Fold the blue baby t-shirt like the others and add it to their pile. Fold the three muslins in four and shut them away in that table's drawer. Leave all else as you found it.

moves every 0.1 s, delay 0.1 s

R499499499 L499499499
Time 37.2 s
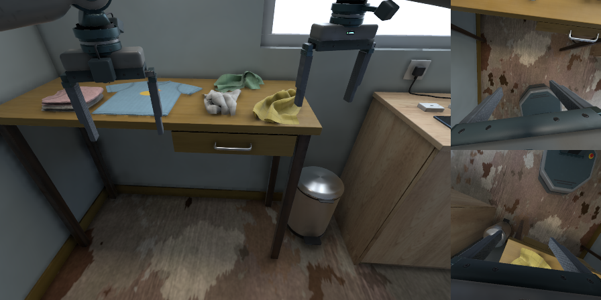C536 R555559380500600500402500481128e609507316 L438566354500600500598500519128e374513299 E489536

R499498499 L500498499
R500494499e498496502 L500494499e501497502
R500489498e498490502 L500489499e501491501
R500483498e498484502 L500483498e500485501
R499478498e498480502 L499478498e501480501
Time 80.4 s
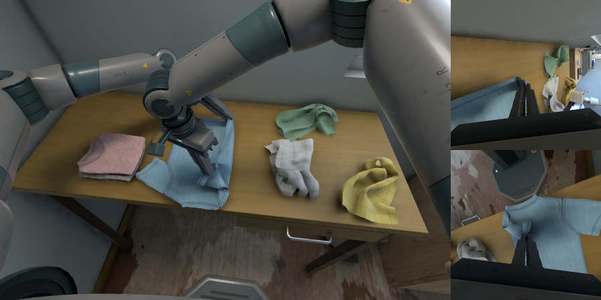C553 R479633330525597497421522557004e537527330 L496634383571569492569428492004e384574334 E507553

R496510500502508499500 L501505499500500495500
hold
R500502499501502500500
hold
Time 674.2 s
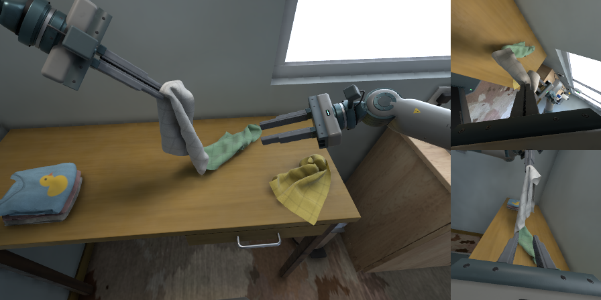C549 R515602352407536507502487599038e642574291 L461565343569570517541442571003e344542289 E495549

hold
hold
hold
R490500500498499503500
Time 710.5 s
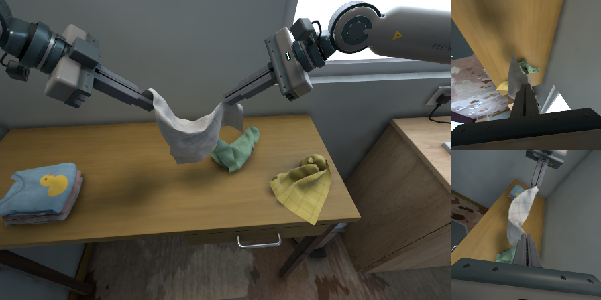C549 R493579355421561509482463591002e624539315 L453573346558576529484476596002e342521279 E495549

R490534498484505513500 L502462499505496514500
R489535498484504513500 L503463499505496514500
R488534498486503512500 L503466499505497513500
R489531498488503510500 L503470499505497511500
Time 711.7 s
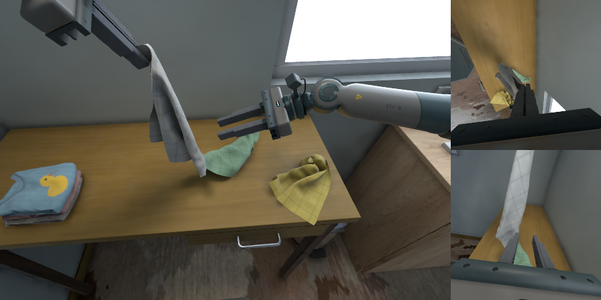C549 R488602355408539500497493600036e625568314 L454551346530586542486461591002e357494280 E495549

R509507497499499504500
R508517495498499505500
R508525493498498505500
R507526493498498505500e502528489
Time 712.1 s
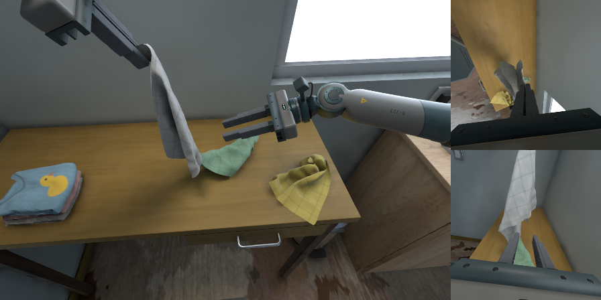C549 R491604354406535499497494600036e627573311 L454550346530586542486461591002e357494280 E495549

R505518494498499504500
R502509496
hold
hold
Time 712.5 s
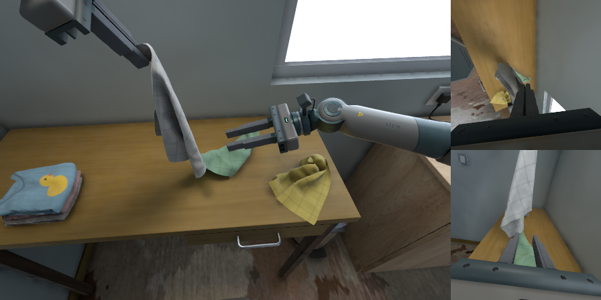C549 R493610353405530497496497600036e627580307 L454550346530586542486461591002e357494280 E495549

hold
hold
hold
R499499499
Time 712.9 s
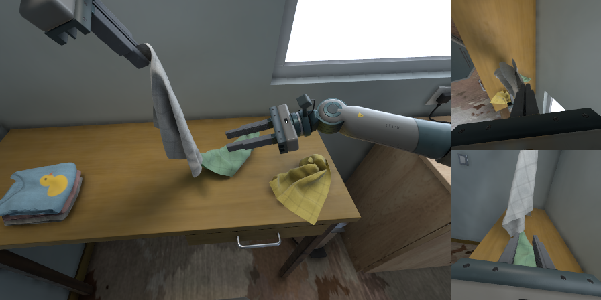C549 R493611352405530497496497600036e627580307 L454550346530586542486461591002e357494280 E495549

R498499499
hold
hold
hold
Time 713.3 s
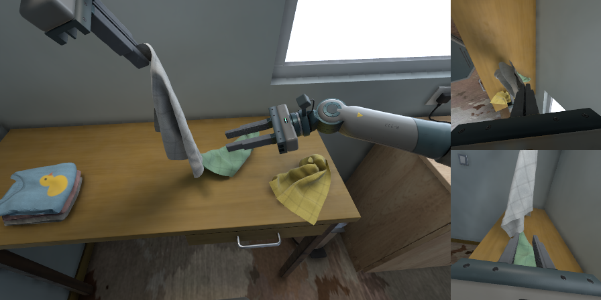C549 R492611352405530497496497600036e627580308 L454550346530586542486461591002e357494280 E495549

hold
hold
hold
hold
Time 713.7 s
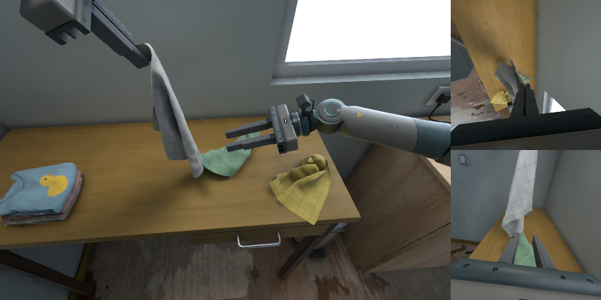C549 R492611352405530497496497600036e627580308 L454550346530586542486461591002e357494280 E495549

hold
hold
hold
hold
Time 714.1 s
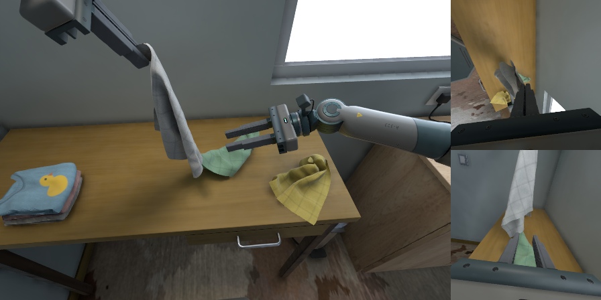C549 R492611352405530497496497600036e627580308 L454550346530586542486461591002e357494280 E495549

hold
hold
hold
hold
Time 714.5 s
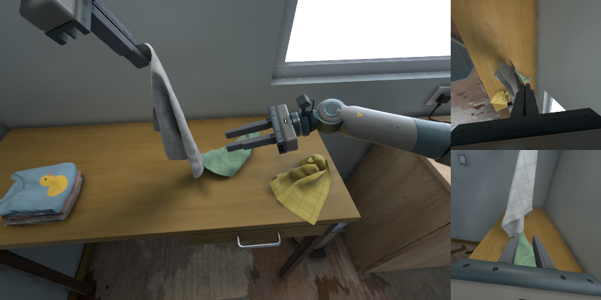C549 R492611352405530497496497600036e627580308 L454550346530586542486461591002e357494280 E495549

hold
hold
hold
hold
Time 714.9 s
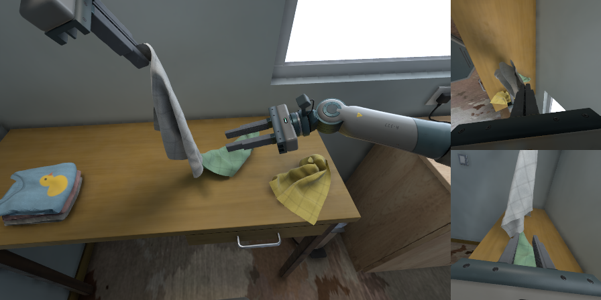C549 R492611352405530497496497600036e627580308 L454550346530586542486461591002e357494280 E495549

hold
hold
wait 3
L500499499501502501500
L500499499502505503500
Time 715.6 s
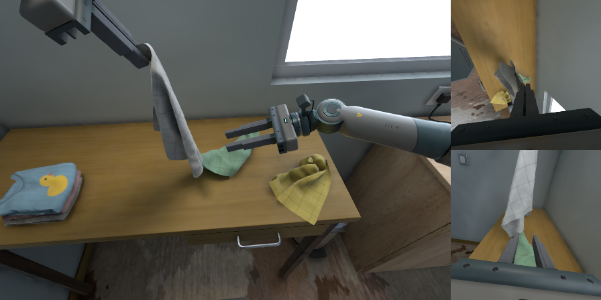C549 R492611352405530497496497600036e627580308 L454550346530586542486461591002e357494280 E495549

L500499499503509504500
L500499499504512506500
L499499499505515507500
L499500499505517508500
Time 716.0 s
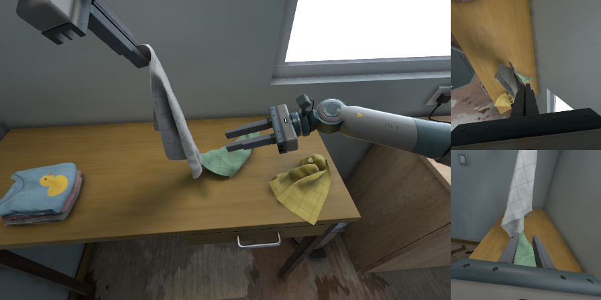C549 R492611352405530497496497600036e627580308 L454550346530586541498457590002e357495281 E495549

L500500499506518509500e500503504
L500499499506520509500
L500499499507521510500
L500499499507521510500
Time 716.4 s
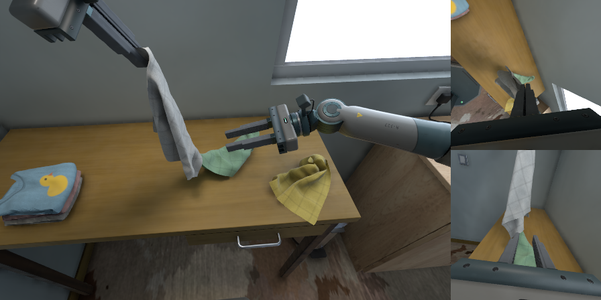C549 R492611352405530497496497600036e627580308 L454550346530586541523452585002e357496282 E495549

L500499499507521510500
L500499499507521510500e501503505
L500499499507521510500
L500499499507521510500
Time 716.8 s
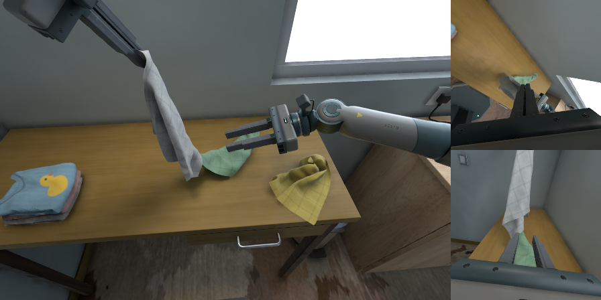C549 R492611352405530497496497600036e627580308 L454550346530586540548450572002e357498283 E495549

L500499499507521510500
L499499500506521510500
L499499500506521510500
L500500500507521510500e502502504
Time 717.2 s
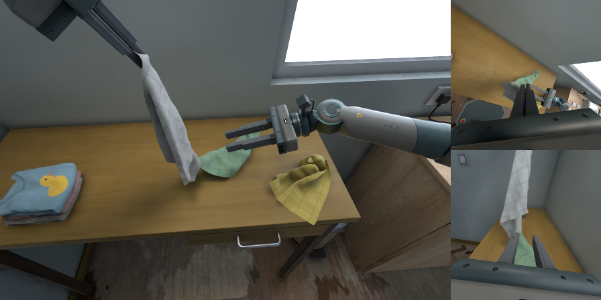C549 R492611352405530497496497600036e627581308 L454550346530587539570452553002e357499285 E495549

L500499499507521510500
L500499499507522510500
R500499499 L500499499507522510500
L500499499507521510500
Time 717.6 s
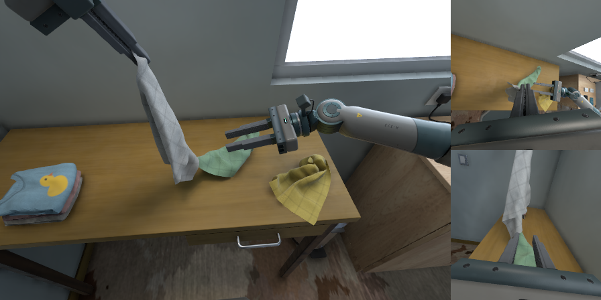C549 R492611352405530497496497600036e627580308 L454550347530587539586458529002e357500286 E495549

L499499499507521510500
L499499499507521511500
L500499499507521511500e502501504
L500499499507521510500
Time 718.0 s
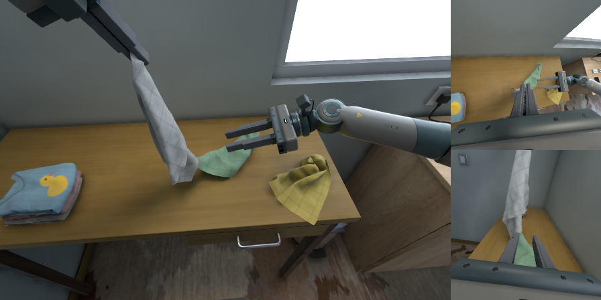C549 R492611353405530497496497600036e627581308 L454550347529588539595468503002e357501287 E495549

L500499499506520510500
L500499499506519509500
L500500499505517508500
L500500499505515507500
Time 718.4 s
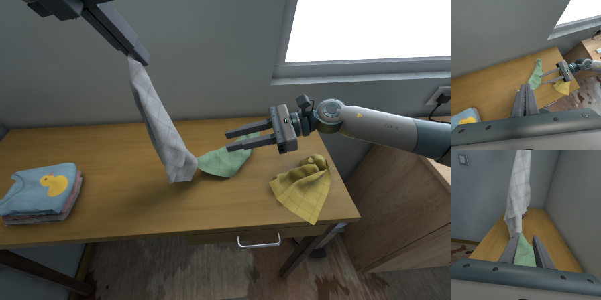C549 R492611353405530497496497600036e627580308 L454550347528588538595480478002e358502288 E495549

L500499499504512506500
L500499499503510504500
L499499499502506503500
L499499499
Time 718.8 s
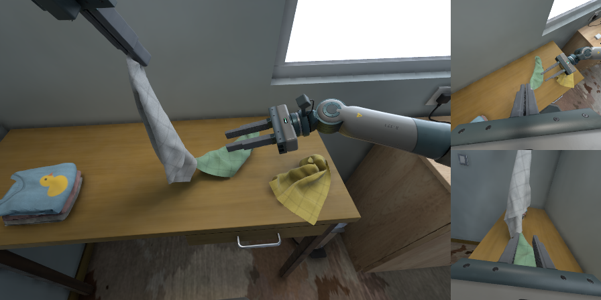C549 R492611353405530497496497600036e627580308 L454550347527588538592487464002e358503289 E495549

hold
hold
hold
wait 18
R502495502500496501500 L505499499501504501500e504497503
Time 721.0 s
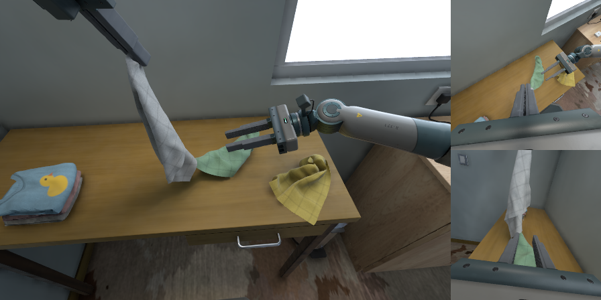C549 R492611353405530497496497600036e627580308 L454550347527588539592488463002e358503289 E495549

R505491506499492502500 L511499499503508503500
R508486511498487504500 L517499499504513506500
R511484514497484506500 L521500499505516507500
R512481515497482507500 L523499499505517508500
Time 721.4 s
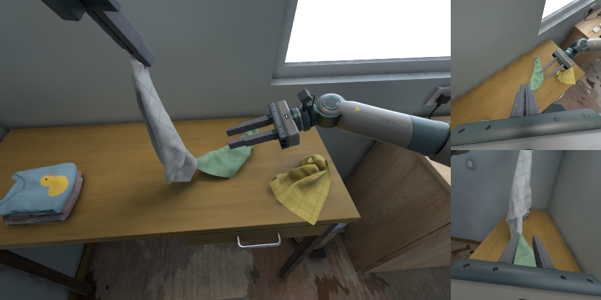C549 R494609355405528489488497599036e625582310 L457551347527588539589492455002e360502291 E495549

R512480515497482507500 L524499499506518507500
R512480514497482506500 L523499498506518507500
R511480514497482506500 L523499498506518507500
R510481513497484505500 L520499498505516507500e518495512
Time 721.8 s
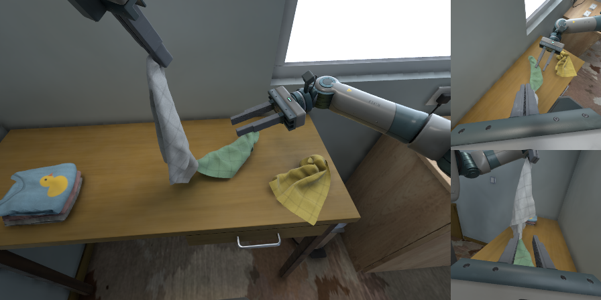C549 R498603360407520468467499595036e616585316 L465551347527588539578503438002e366500296 E495549

R508484510498487505500 L517499499504513506500e516495510
R506490506499491503500 L511499499503509503500
hold
hold
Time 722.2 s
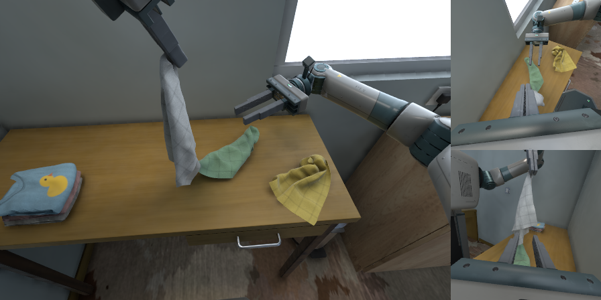C549 R501597364413513453452500588036e606584324 L471551347527588538566512426002e371498299 E495549

hold
hold
hold
L500499499500500501500
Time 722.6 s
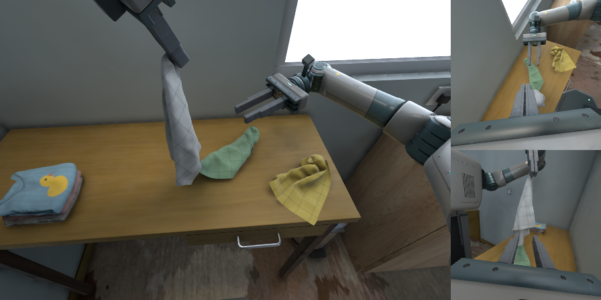C549 R502597364414513451451500587036e605584325 L472551347528588539565512425002e371499299 E495549

hold
hold
hold
hold
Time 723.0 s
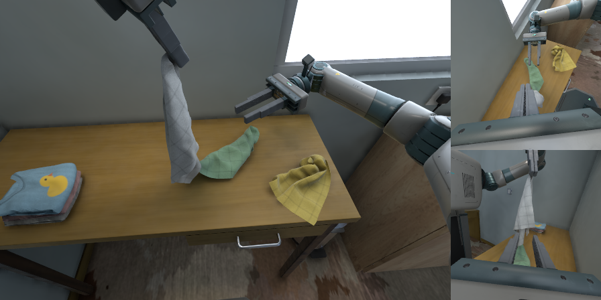C549 R502597364414513451451500587036e605584324 L472551347527588538565512425002e371498299 E495549

hold
hold
hold
hold
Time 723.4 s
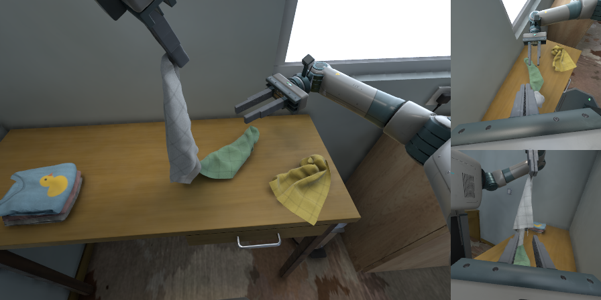C549 R502597364414513451451500587036e605584324 L472551347527588538565513425002e372498299 E495549

hold
hold
hold
hold
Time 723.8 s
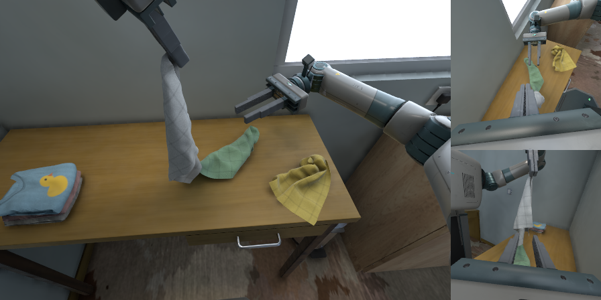C549 R502597364414513451451500587036e605584324 L472551347527588538565513425002e372498299 E495549

hold
hold
hold
hold
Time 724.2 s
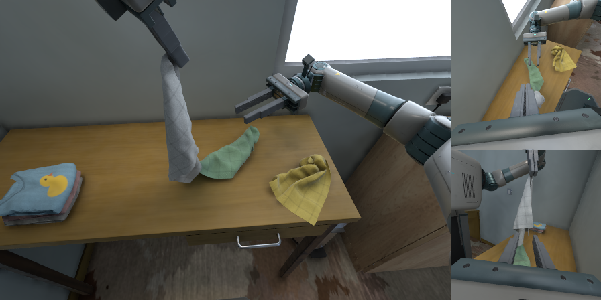C549 R502597364414513451451500587036e605584324 L472551347527588538565512425002e372498299 E495549

hold
hold
R498498497501498498500 L500499497501502501500
R496498496503496496500 L501499496502505502500
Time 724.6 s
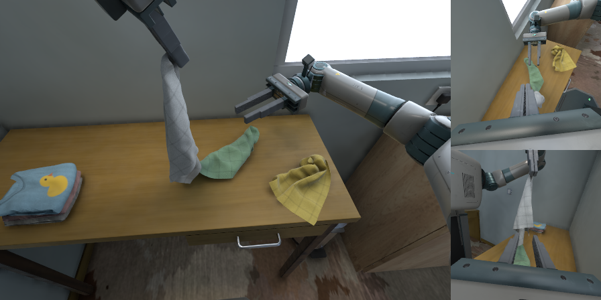C549 R502597364414513451451500587036e605584324 L472551347527588538565513425002e372498299 E495549

R493497494505493494500 L502499495503509504500
R491496493507490493503 L503499494504512505500
R490495492508489492500 L504499493504513506500
R490495491508488491500 L504499493504514506500
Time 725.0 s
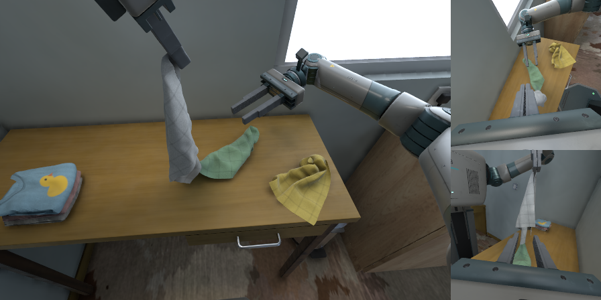C549 R499597363419522445443498582039e602581328 L473550346527588539556518419002e372498299 E495549

R490495491508488490500 L504499493504514506500
R490495491509488490500 L503499493504514506500
R490495491509488491500 L503499493505514506500e502500501
R490495491509488491503 L503499493505514506500
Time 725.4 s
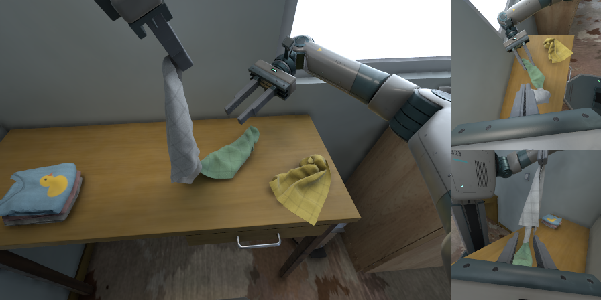C549 R496595360431536437432497573039e594574333 L474550344527588538541526412002e373498300 E495549

R491495491508488491500 L504499493504514506500
R491495492508489491500e474476513 L505499492504514506500e503513512
R492496493507491492500 L505500492503512506500e507537530
R494497494506492494500 L503500495503510504500e511562544
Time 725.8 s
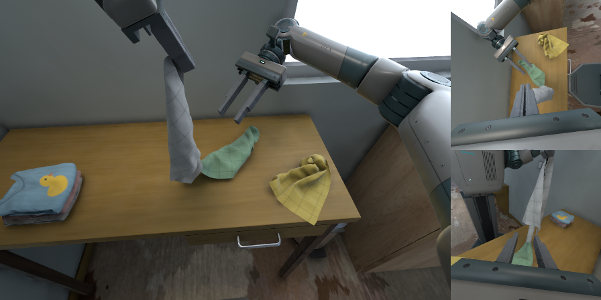C549 R493594358444549433422498563042e587567338 L475550342527588538523533408002e374499301 E495549

R496498496504495496500 Le510559539
hold
R500499498 L499499499
hold
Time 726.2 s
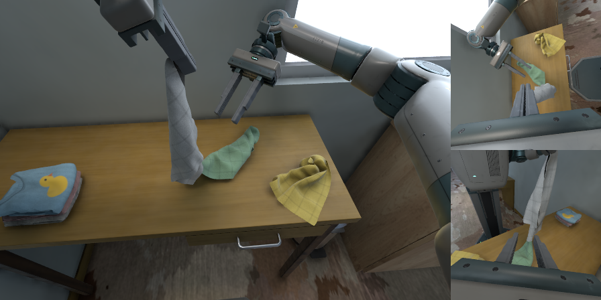C549 R492594356450554432419500559042e583562339 L476551341528588538516535408002e377515312 E495549

hold
hold
hold
hold
